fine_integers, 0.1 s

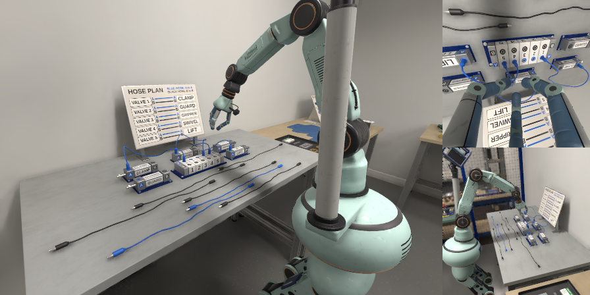R 506 79 1051, 27 25 -93, 49 80 35, 22, tips 0 -19 146, 16 9 147, -17 10 146. Base. Camera -249 714 1321, 69 -63 -36, -66 -75 3
50577,7853,105064,8150,27985,4724,2201,0,-1879,14637,1638,938,14675,-1670,977,14649,0,0,0

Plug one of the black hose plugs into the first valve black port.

46673,6015,105852,6605,28697,903,2114,0,-1885,14636,1637,936,14674,-1618,926,14647,-12,3,0
